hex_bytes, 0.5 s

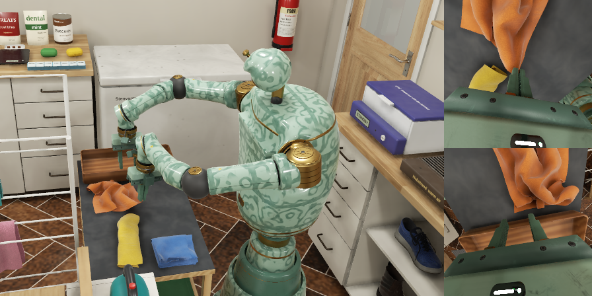R -263 1037 1619, 4 99 -10, -96 1 -29, 43. L -191 1065 1461, -9 100 -1, 85 8 51, 2. Base. Camera 1132, 4 50 87, 100 -8 0

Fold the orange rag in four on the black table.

8008008008008008009D072F87A7987EF7D39E5FFF800800800
